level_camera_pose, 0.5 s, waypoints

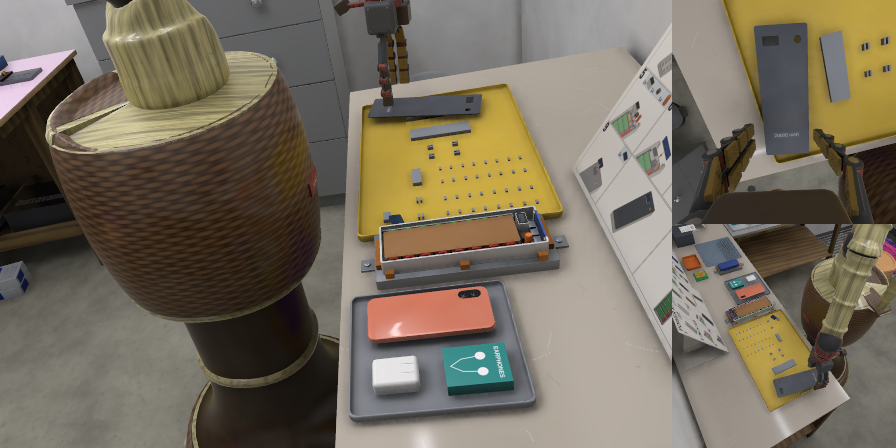R 19 495 1123, -3 100 0, -27 -1 -96, 92. Camera 1314, -11 58 81, 98 19 0
R505624531497600500473499404092

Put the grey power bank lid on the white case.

R507628529497600500475499403092
